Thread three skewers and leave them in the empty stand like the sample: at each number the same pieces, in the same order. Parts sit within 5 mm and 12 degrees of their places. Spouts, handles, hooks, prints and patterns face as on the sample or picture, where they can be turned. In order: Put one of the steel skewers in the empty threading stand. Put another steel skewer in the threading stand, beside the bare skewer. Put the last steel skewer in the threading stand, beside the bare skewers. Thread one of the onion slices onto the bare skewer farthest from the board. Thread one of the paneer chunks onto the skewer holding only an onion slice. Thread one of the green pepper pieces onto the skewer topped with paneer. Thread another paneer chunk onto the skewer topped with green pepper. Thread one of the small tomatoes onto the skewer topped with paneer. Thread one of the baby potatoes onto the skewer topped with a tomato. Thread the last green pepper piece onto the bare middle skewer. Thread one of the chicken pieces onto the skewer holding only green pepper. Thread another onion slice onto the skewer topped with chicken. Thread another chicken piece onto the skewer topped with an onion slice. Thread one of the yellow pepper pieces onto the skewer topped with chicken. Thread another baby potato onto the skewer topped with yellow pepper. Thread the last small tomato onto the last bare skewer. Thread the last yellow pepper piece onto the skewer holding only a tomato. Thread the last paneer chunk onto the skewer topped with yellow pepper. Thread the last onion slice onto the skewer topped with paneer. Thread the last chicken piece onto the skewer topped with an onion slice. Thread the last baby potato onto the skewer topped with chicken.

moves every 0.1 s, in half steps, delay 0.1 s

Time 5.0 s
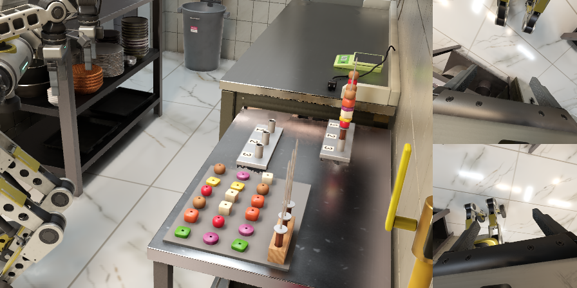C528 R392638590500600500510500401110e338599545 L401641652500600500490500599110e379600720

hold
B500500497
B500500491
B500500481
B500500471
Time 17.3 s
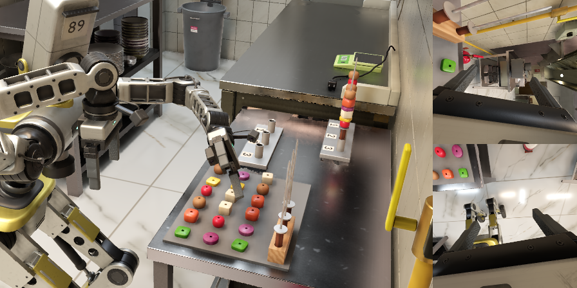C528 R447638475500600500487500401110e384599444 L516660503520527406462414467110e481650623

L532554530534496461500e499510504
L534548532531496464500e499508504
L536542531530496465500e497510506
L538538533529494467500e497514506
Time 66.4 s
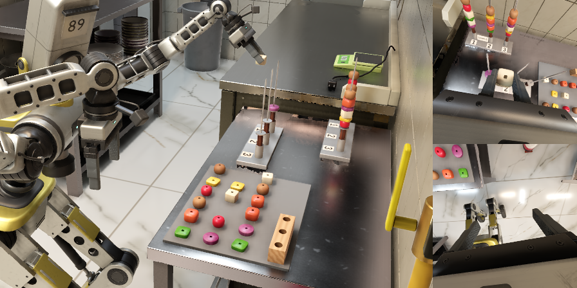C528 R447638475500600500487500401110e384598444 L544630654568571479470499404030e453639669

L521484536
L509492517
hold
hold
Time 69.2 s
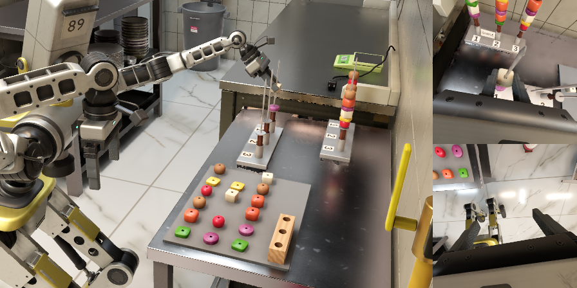C528 R447638474500600500487500401110e384598444 L559661660568570480471500404029e455649667

L500572500
L500546500
L500522500
hold
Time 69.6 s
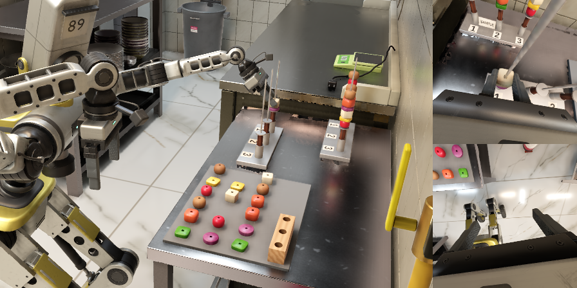C528 R447638474500600500487500401110e384598444 L558673660568570479471500404029e452654669

hold
L503506500
L501500499501500501515
hold
hold
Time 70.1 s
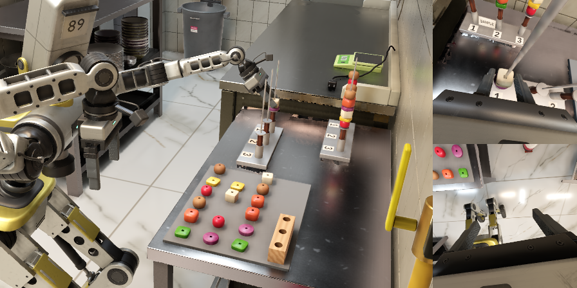C528 R447638475500600500487500401110e384598444 L558673660568571480471500404044e452654669

hold
L496498502
L472498509
L444500516
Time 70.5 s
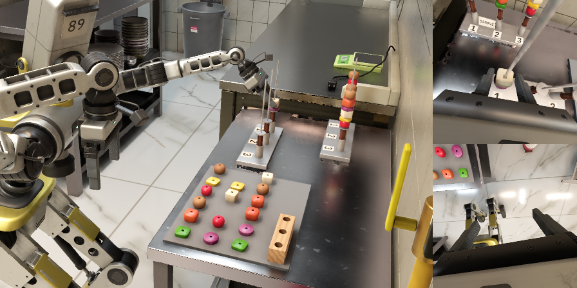C528 R447638475500600500487500401110e384598444 L558673660568571480471500404044e452654669

L418502508
L409504489
L419506452
L438510417
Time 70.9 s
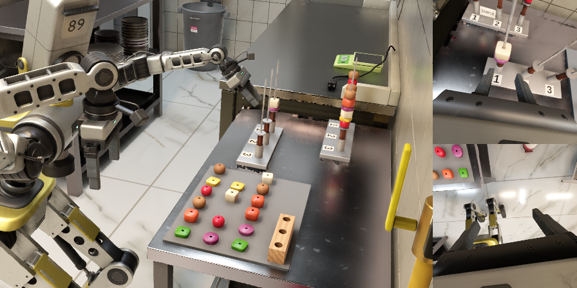C528 R447638475500600500487500401110e384598444 L541673660568570480472501404044e436652679

L454512397
L464512392
L467512392
L466512391
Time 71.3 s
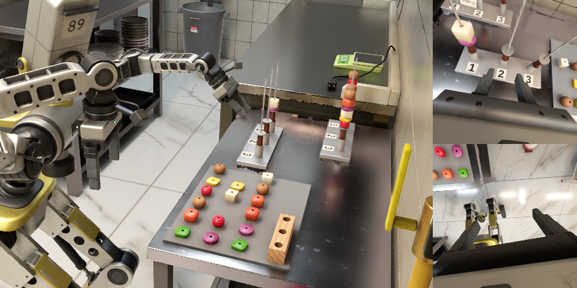C528 R447638475500600500487500401110e384598444 L531675638568570480472501404044e430650681

L464510392e531510491
L466510394
L467510392
L467512392
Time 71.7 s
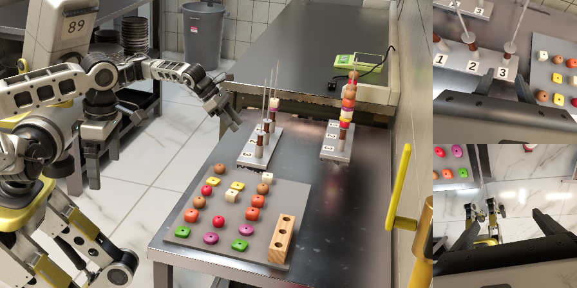C528 R447638475500600500487500401110e384598444 L523677616568570480471501404044e436652679

L466512394
L466510394
L466510394
L467510392e580522430
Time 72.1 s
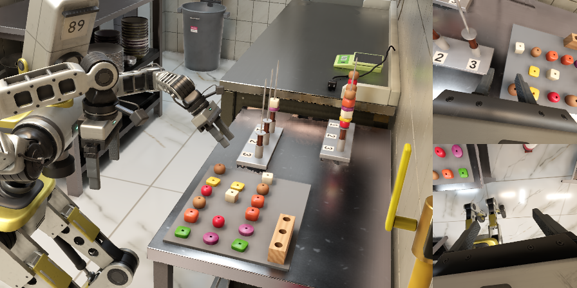C528 R447638475500600500487500401110e384598444 L517680596568571480471500404044e450658670

L466512391e580518418
L464512392
L464512392
L466510394
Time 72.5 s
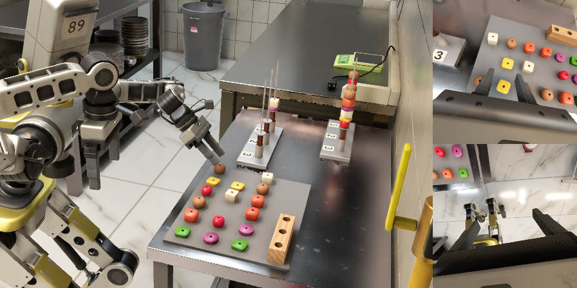C528 R447638475500600500487500401110e384598444 L508682570568571480471500404044e467663653

L466510394e552506389
L464510392e546478392
L466510391e541452395
L467510392e531438392
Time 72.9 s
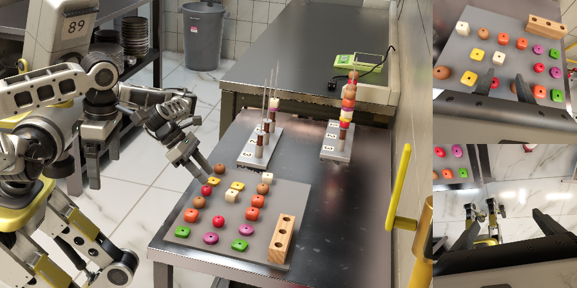C528 R447638475500600500487500401110e384599444 L500684547568571480472500404044e478663629

L466512394e519440392
L464512395e506446388
L466510396e497460393
L469508402
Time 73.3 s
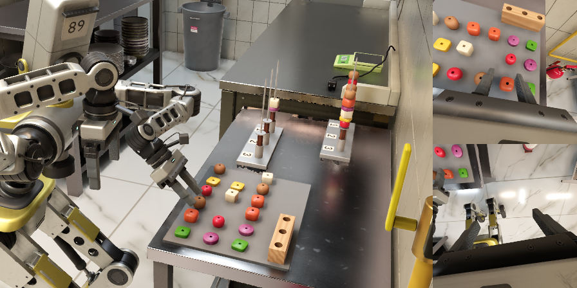C528 R447638475500600500486500401110e384598444 L493687524568570480472501404044e482651605

L473508420
L478506441
L489504468
hold
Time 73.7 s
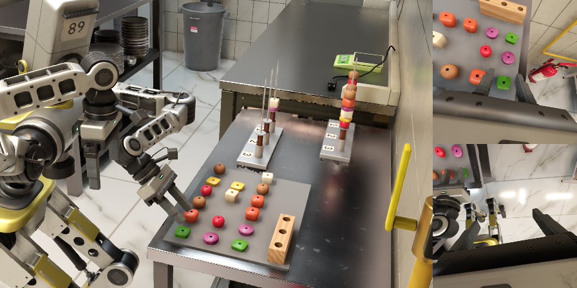C528 R447638475500600500487500401110e384599444 L488688509568571480472501404044e479649587

hold
hold
L499516501500494500500
L500532503500490500500e495502487
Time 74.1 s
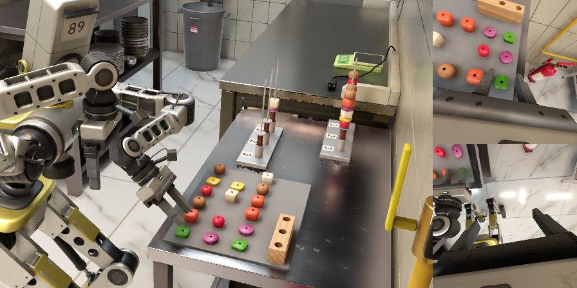C528 R447638475500600500487500401110e384599444 L488689508568571480472500404044e479650586

L499542501500492500500e495494487
L500542500e498500496
L500536500e500508500
L500524500
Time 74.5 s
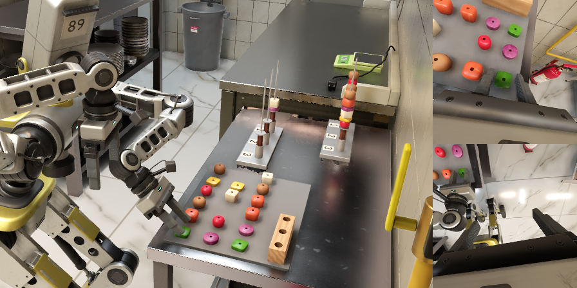C528 R447638475500600500487500401110e384598444 L488697509569571484476500403044e478650584

L500510500
hold
hold
L500500500500500500497
hold
